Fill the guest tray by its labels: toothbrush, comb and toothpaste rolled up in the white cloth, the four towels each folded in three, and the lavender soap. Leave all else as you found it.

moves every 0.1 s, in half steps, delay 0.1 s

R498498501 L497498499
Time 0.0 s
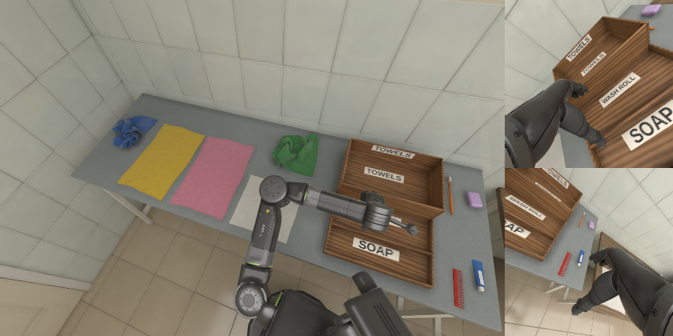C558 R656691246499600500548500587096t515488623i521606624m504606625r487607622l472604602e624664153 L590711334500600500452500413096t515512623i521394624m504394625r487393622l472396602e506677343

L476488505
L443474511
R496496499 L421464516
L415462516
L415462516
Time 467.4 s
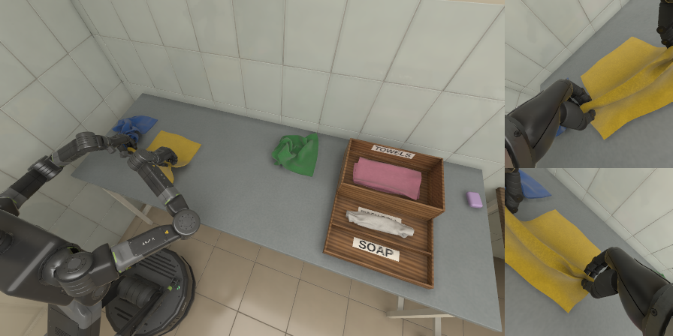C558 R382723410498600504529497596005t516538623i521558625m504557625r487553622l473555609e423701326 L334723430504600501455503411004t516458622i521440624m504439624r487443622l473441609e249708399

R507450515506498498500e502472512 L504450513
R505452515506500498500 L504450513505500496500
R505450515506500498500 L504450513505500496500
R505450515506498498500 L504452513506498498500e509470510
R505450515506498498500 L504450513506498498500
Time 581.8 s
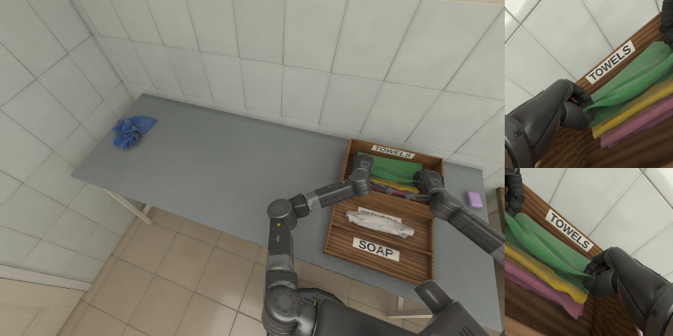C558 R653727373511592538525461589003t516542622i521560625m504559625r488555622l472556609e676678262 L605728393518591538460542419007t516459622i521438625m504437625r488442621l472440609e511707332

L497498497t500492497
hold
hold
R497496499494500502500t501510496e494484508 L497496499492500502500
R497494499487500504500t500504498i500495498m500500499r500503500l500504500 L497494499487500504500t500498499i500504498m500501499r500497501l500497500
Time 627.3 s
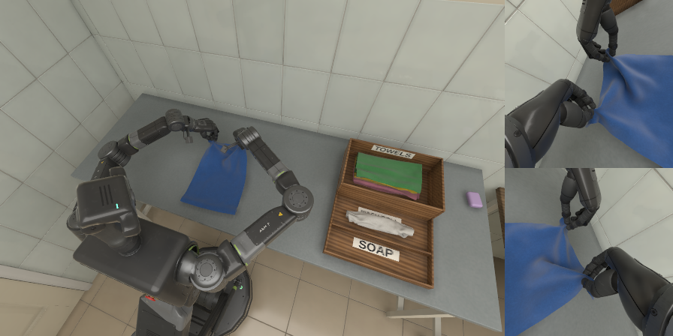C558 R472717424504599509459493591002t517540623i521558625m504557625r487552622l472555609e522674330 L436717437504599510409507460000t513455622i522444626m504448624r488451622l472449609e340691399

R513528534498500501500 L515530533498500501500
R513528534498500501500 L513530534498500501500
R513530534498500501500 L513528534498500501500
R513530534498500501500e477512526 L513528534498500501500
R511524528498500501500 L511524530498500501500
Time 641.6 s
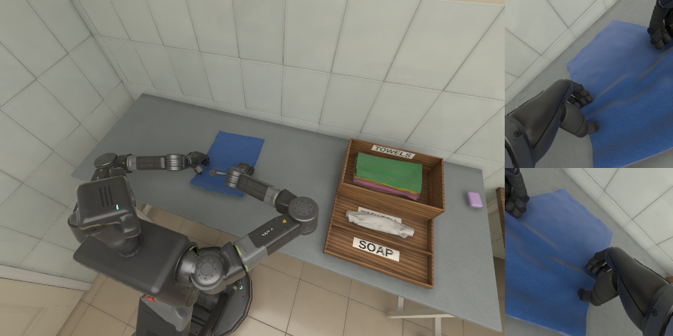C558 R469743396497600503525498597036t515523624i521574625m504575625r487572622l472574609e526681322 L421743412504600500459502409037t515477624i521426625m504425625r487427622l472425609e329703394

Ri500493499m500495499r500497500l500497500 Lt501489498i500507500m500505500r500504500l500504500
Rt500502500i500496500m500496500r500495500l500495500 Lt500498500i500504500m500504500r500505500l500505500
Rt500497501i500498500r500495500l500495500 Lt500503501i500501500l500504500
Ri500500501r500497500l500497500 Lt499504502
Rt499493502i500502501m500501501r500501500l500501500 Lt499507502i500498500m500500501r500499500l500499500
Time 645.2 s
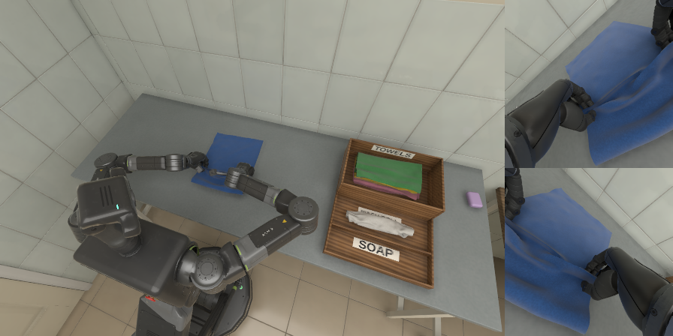C558 R469744396497600503525498597007t516540622i521561624m504563624r487561622l473562609e526681322 L421744413504600500459502409007t517460622i521439624m504437624r487440622l473438609e329703394

Rt500507497m500497499l500498500 Lr500501500l500501500
Lt500492498m500503500l500501500
Li500507498r500502500l500501500
Lt500491497m500504500l500502500
Rt500507498i500495499 Lm500504499r500502500
Lt500490497i500508498
Rm500497500r500499500 Ll500501500
Rt500508497i499494498l500499500
Rr500498500 Lt500490496m500504499r500501500l500501500
Ri499493498m500496499 Li499509497l500501500
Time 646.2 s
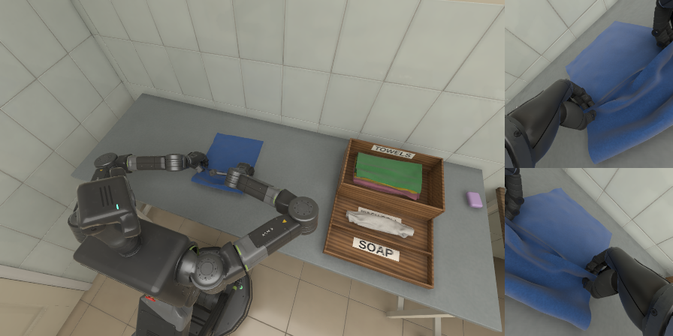C558 R469744396497600503525498597004t516541622i521560624m504561624r487558622l472559609e526681322 L421744413504600500459502409006t517460623i521440625m504439625r487444622l473442609e329703394

L499498498t499492497i499507498
L500492500t499498500i500504499m500502500r500498500l500498500
Rt501509497 L501490502t498510501i500495500m500495500r500492499l499490500
Lt498518501i500488500m500488500r500486499l499485500
L499496498t498525501i500480500m501484500r500482500l500486501
Rl500499500 Lt499518500i500486500m500487500l500487500
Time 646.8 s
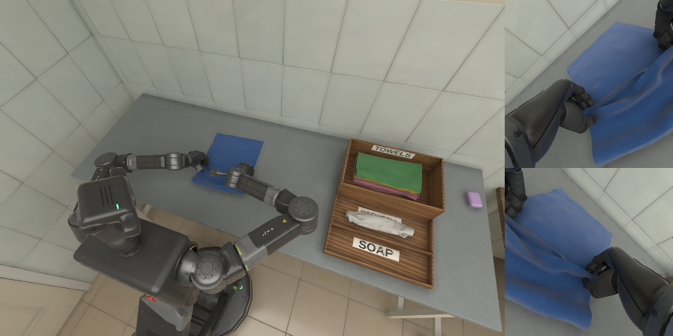C558 R469744396497600503525498597004t516541622i520560625m504560624r487557622l472559609e526681322 L421742413504600500459502409032t515476624i521429625m504429625r487431621l472428610e330703394

Ri500493498r500499500 Lt500508500i500493500m500494500r500491500l501492500
Li500499500
Li500501500
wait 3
L499500498
L499504498
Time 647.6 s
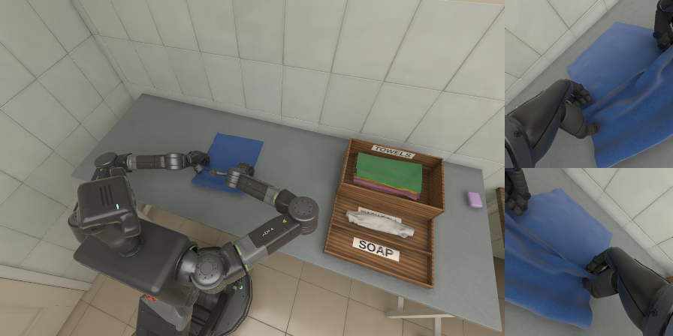C558 R469744396497600503525498597004t516541622i521560625m504560624r487557622l472558609e526681322 L421742413504600500459502409047t515484624i521423625m504423625r487422621l473421610e330703394

L499506498
L499506498
L499506498
hold
Lm500500501
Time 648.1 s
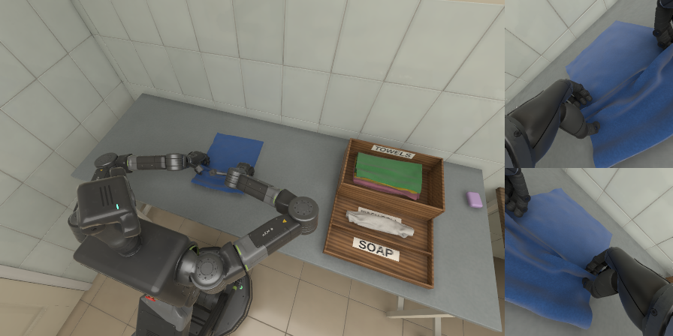C558 R469744396497600503525498597004t516541622i521560625m504560624r487557622l472558609e526681322 L421743413504600500459502409046t515484624i521423625m504423625r487422621l473421610e330703394

Lt501499501
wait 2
Ll500499500
Lt501496499i500502500m500501500r500506500l500504500
Lt501489498i500505499m500503499r500507500l500506500
Lt501483497i500508499m500505499
Lt501484497i500508499m500505499l500503500
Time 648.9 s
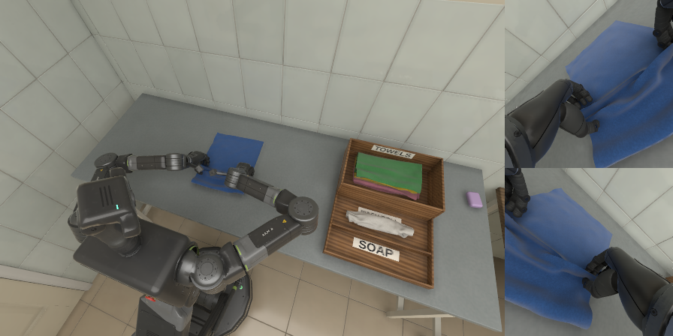C558 R469744396497600503525498597004t516541622i521560625m504560624r487557622l472558609e526681322 L421743413504600500459502409038t515478624i521426625m504425625r487427621l473425610e330703394

Lt501489498i500506500m500505500r500503500l500503500
Lt500496500i500504500m500504500r500504500l500504500
Lt500501501r500505500l500505500
Lt499504501i500501500r500502500l500503500
Lt499506502i500499501m500500501l500500499
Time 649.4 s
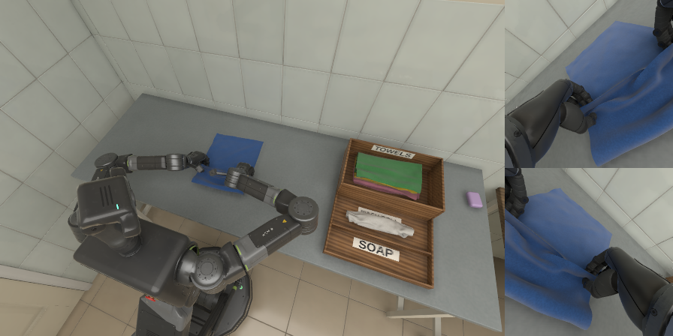C558 R469744396497600503525498597004t516541622i521560625m504560624r487557622l472558609e526681322 L421744413504600500459502409020t516467622i521433625m504431624r487433621l472431610e330704394

Lt499508502r500497500l500498500
Li500498501m500498501r500499500l500499500
Lt500503501i500499500m500499501r500501500l500502500
Lt501496499i500503499m500501500r500505500l500505500
Lt501489498i500506499m500503500l500504500
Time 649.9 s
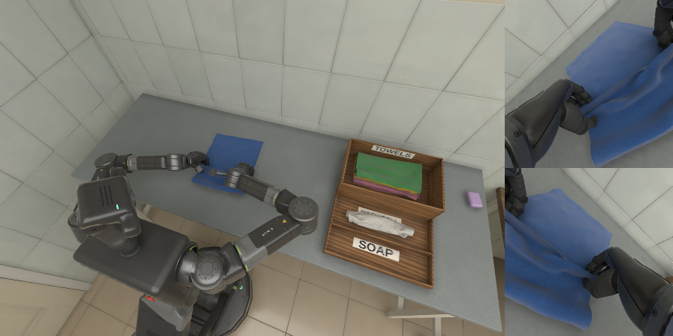C558 R469744396497600503525498597004t516541622i521560625m504560624r487557622l472558609e526681322 L421743413504600500459502409025t515471624i521432625m504431625r487433621l472432609e330703394

Lt501487497i500507498m500503499
Lt501488497i500507498m500503499
Lt501492498i500506499m500503500r500502500l500502500
hold
Lt501494498i499505499m500503500r500502500l500502500
Lt501493498i499506499m500503500r500502500l500502500
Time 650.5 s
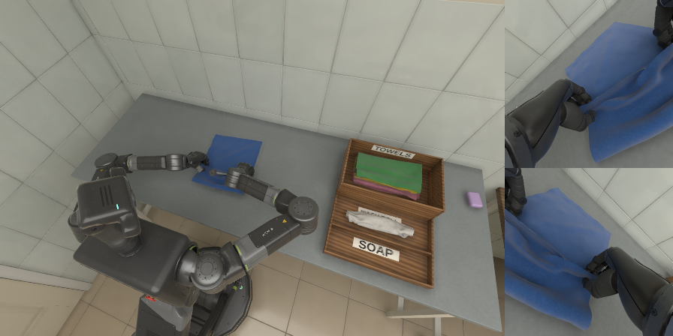C558 R469744396497600503525498597004t516541622i521560625m504560624r487557622l472558609e526681322 L421744413504600500459502409009t516461622i521438624m504435624r487438621l472436609e330704394

Lt501492497i500507498r500502500l500502500
Lm500503500r500502500l500502500
Lt501491497i500507498r500502500
Ll500501500
Lm500503499
Lr500501500l500501500
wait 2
R501494496 L497494499
R501484496 L497484499
R499478498m500497499 L499476498
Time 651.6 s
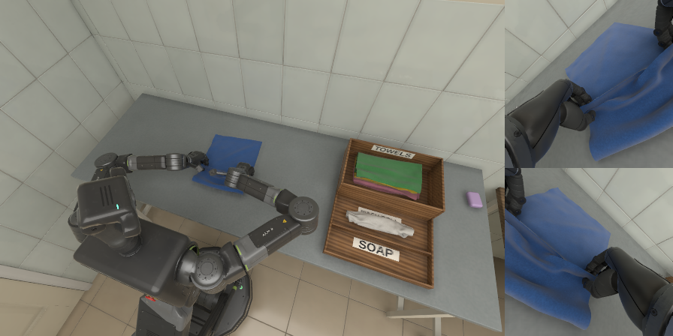C558 R469743396497600502525498597003t516541622i521560625m504560624r487557622l472558609e526681322 L421743413504600500459502409007t516460622i521439625m504437624r487441621l472439609e330703394

R499474498 L499474498t501491497e502482506
R499474498502500499500 L499474498
R499474498 L500474500i499508498
R499476498i500492498 L500476500m500503500r500501500l500501500
R500476500t501510497 L500476500502500499500
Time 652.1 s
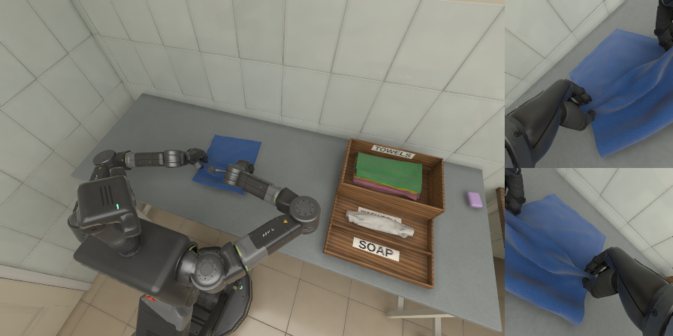C558 R469736396497600503525498597003t516541622i521560625m504560624r487556622l472558609e527678322 L421736413504600500459502409007t516460622i521439625m504438624r487442621l472440609e330699396

R498476501m500497499r500499500 L499476498t501490497
R498474501l500499500e500482500 L500474500t501489496i500508498m500503499r500501500l500501500
R501466502502500499500t500511496i499491497m500496499r500498500e501478497 L501468504502500499500
R506460505504500499500l500498500e501478496 L505460509504500499500i500509497r500501500l500501500
R507456508 L507456508504502499500m500504499
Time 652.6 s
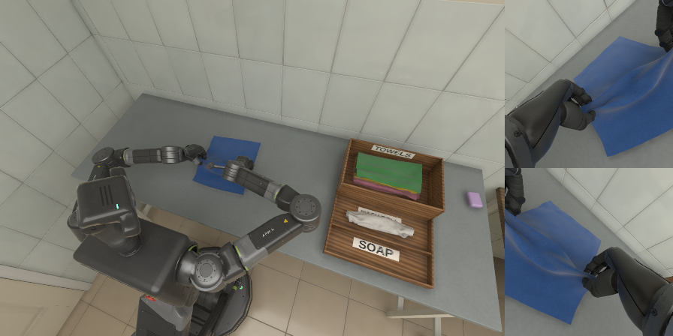C558 R470729397498600504525496597003t516542623i521560625m504559625r487555622l472557609e527673321 L422729414505600502459504409007t516460623i521439625m504438625r487443621l472441609e331696397

R507456510504502499500 L509454510
R507456510 L507458510504500499500
R507456508504500499500m501496499 L507456510504500499500t501489496
R509456508504500499500 L507456510504500499500
R507456508504500499500 L507456508504500499500
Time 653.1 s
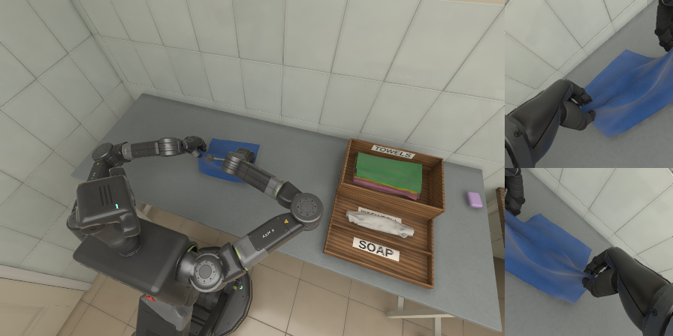C558 R472717400498600507525493597002t516542623i521560625m504559625r487555622l472556609e527669320 L424717418506600505459507409006t516460623i521439625m504439625r487443621l472441609e334691398

R507456510503500497500 L507456508504500499500
R507456510503500497500m500496498 L507454510504500499500
R510454513506502498500e501480496 L511454515506502498500
R514452517506502498500e497476497 L516452518506502498500e517472507
R516452518504500499500 L517452520
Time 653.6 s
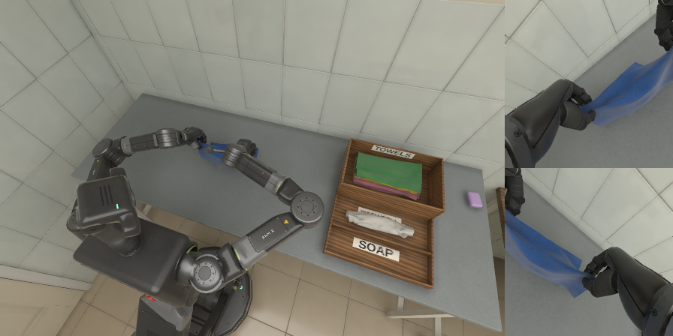C558 R475706404500599511526489596002t516542623i521560625m504559625r487554622l472556609e527664320 L427706422507599509458511410006t516460623i521439625m504439625r487443621l472441609e338685400

R516450518504500499500t501511496 L517450520505500496500
R516452518506502498500 L516452518
R514452519506502498500 L514452519506500498500t501489496
R517450520506500498500i500490497 L515450521506502498500
R517450520505500496500 L517452520506502498500
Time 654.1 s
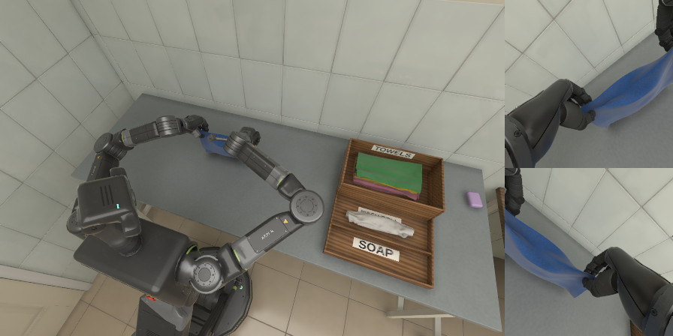C558 R480693410502599515526485595002t516542623i521560625m504559625r487554622l472556609e526660320 L432693428508599513458515411006t516460622i521439625m504439625r487443621l472441609e343678401

R516450518 L517450520506500498500r500501500
R514452519506502498500r500499500 L517452520506500498500
R516452518l500499500e491480505 L515450521505500496500
R514452519506500498500e491480505 L516452518505502496500i500510497
R514448519506500498500e491482505 L514450517
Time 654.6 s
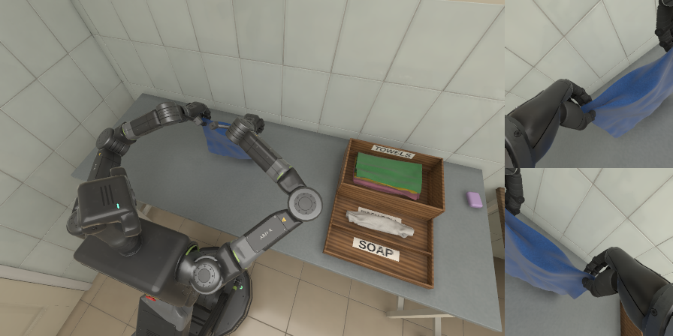C558 R484682415503598518527481594002t516542623i521560626m504559625r487554622l472556609e524656321 L436682433510598516457519411006t516460622i521439625m504439625r487444621l472441609e348673401

R515450516506500498500e491482505 L513450515504500499500l500501500
R515448514 L513448515506500498500
R512448513504500499500 L515448514506500498500
R512450513503500497500 L513450515506500498500
R513450515505500496500 L513450515
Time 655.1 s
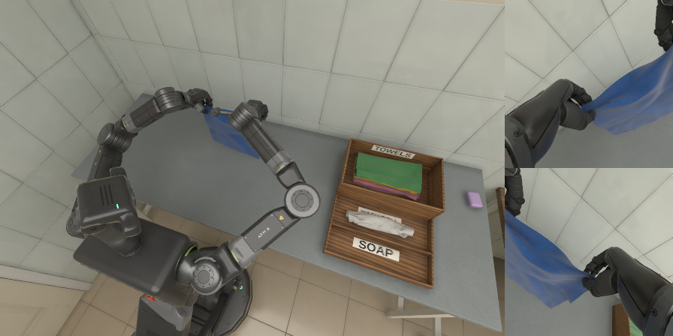C558 R489668420505597522526477594002t516542623i521560626m504559625r487554622l472555609e521650322 L441668438511597520457523413006t516460622i521439625m504439625r487444621l472442609e355664400

R513448515506500498500 L513450515504500499500
R513448515 L514448512505500496500e525466492
R515450514504500499500 L512448513e522464491
R513450515506500498500 L512450513506500498500
R512448513 L513450515
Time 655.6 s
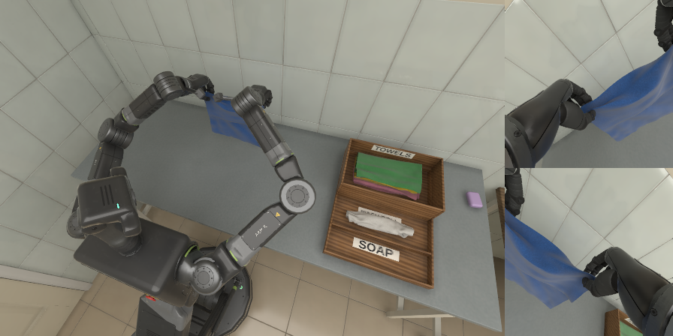C558 R492656424505597526526474593002t516542623i521560626m504559625r487554622l472555609e519647324 L445656442512597523458526413006t516459622i521439625m504439625r487444621l472442609e360657399

R512452513503502497500 L512454513504500499500
R507470508m500495498 L507470508
R501488502502500499500
L497496499
R497498497
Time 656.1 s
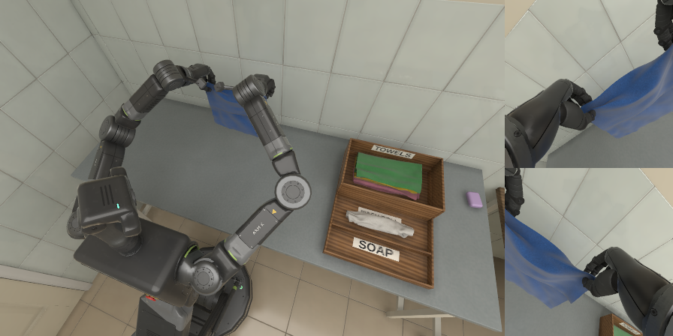C558 R495648427507596528526472592002t516542623i521560626m504559625r487554622l472555609e515644326 L447649445513596525458528414006t516459622i521439626m504439625r487444621l472442609e366652396

hold
L497498497
hold
hold
hold
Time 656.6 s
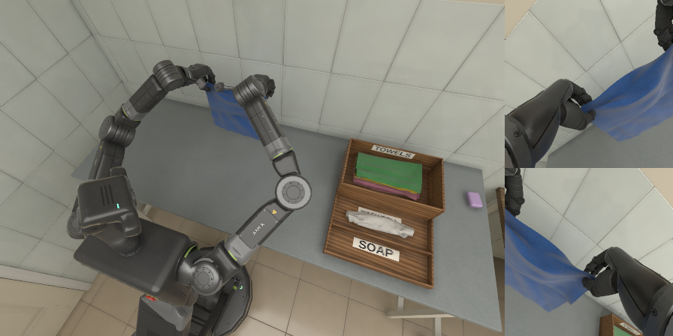C558 R495649427507596528526472592002t516542623i521560626m504559625r487554622l472555609e516644326 L447649445513596525458528414006t516459622i521439626m504439625r487444621l472442609e365652396

hold
hold
hold
hold
hold
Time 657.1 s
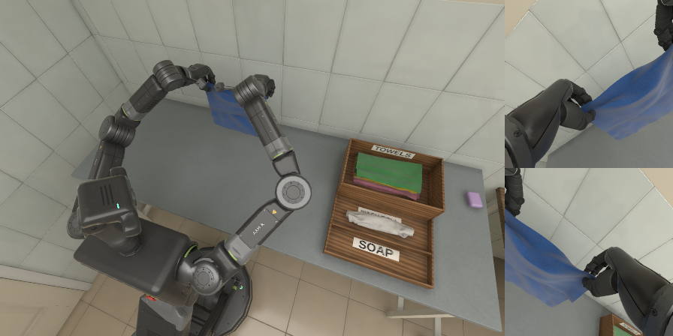C558 R495649427507596528526472592002t516542623i521560626m504559625r487554622l472555609e516644326 L447649445513596525458528414006t516459622i521439626m504439625r487444621l472442609e365652396

hold
hold
hold
hold
hold
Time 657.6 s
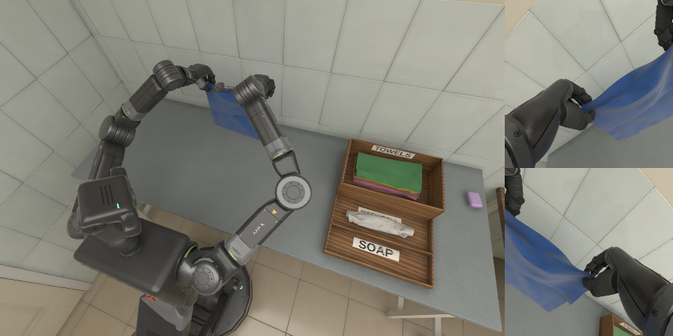C558 R495649427507596528526472592002t516542623i521560626m504559625r487554622l472555609e516644326 L447649445513596525458528414006t516459622i521439626m504439625r487444621l472442609e365652396

hold
hold
hold
hold
hold
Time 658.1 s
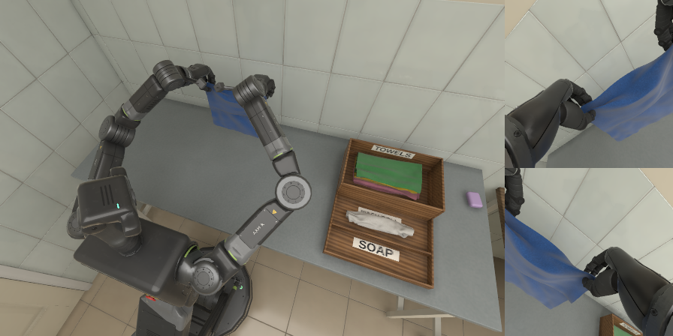C558 R495649427507596528526472592002t516542623i521560626m504559625r487554622l472555609e516644326 L447649445513596525458528414006t516459622i521439626m504439625r487444621l472442609e365652396

B500496500
B500490500
B499484500
B499479500
B499473500
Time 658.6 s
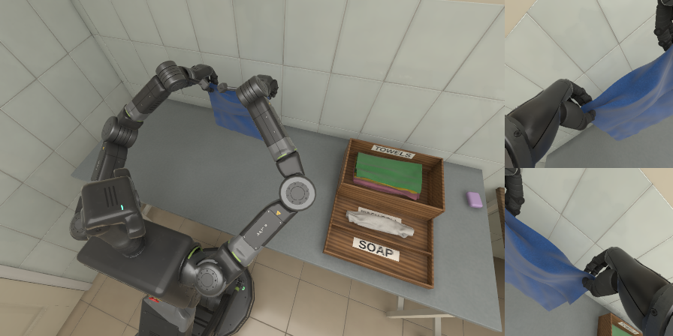C558 R500649424507596528526472592002t516542623i521560626m504559625r487554622l472555609e521644323 L452649443513596525458528414006t516459622i521439626m504439625r487444621l472442609e371652394

B499468500
B499463499
B499458499
B499453500
B498449500
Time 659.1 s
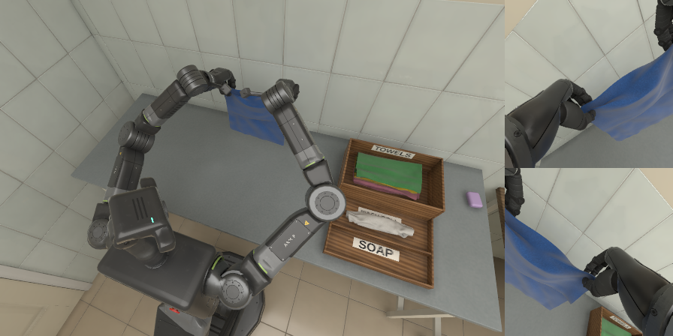C558 R520649416507596528526472592002t516542623i521560626m504559625r487554622l472555609e541644315 L472649435513596525458528414006t516459622i521439626m504439625r487444621l472442609e391652386

B498445500
B498443499
B498440499
B498438500
B498435500
